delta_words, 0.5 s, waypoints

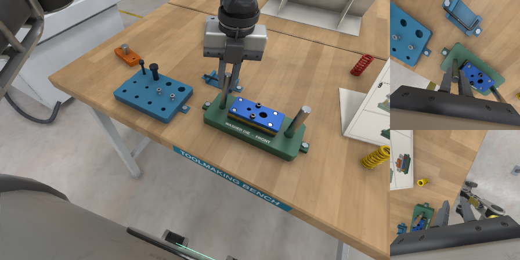R 365 189 49, 0 100 0, 8 0 -100, 27. L 74 292 347, 0 100 -1, 99 0 -13, 15. Base. Head 20 54. Camera 405, 0 81 58, 100 0 0

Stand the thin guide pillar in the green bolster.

R right 0 tipaway 0 L down 11 close 15 B500500500
